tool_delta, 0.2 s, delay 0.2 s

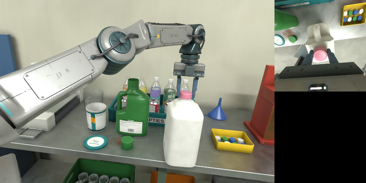R 200 249 682, -1 100 -9, 98 -1 -17, 46. Camera 527, 1 34 94, 100 -4 0

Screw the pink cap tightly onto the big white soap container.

R500500499500500501534
